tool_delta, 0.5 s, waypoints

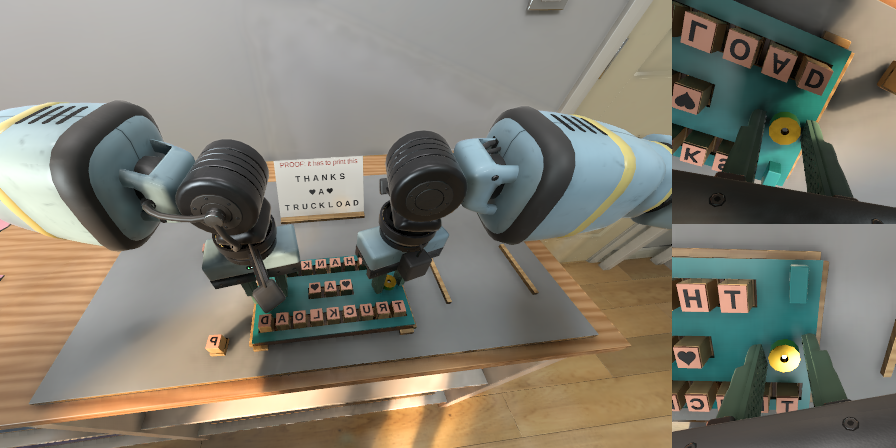R 87 358 205, -1 100 0, 94 1 35, 31. L -105 357 186, 0 100 -1, -97 0 -25, 31. Base. Head 0 47. Camera 1223, 0 73 68, 100 0 0

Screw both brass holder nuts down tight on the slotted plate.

R500501501500500371500 L502502500500500371500 B500500500 E500500
